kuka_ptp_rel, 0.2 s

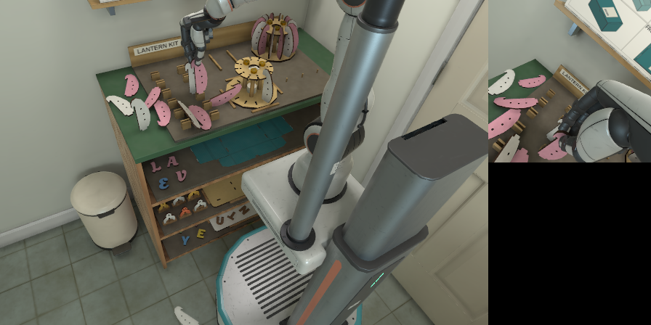R joints -13 -1 118 -15 30 4, 597 136 1060, 0 0 -100, 99 13 0, 1, tips 21 56 176, 33 78 178, 9 78 178, -14 58 81, -31 59 74. Torso joints 533. Base. Camera -336 526 1699, 55 -37 -75, -49 -87 7

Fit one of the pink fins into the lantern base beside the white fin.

PTP_REL {A1 0.71, A2 -1.81, A3 1.15, A4 -1.82, A5 1.00, A6 2.11}
GRIP(0.0)
SET_thumb({thumb_x 1.9, thumb_y 15.5, thumb_z -7.0})
SET_index({index_x -1.6, index_y -8.1, index_z -3.5})
SET_middle({middle_x -0.3, middle_y -8.1, middle_z -4.7})
SET_ring({ring_x 0.4, ring_y 1.6, ring_z -0.2})
SET_little({little_x -0.5, little_y 0.0, little_z -0.8})
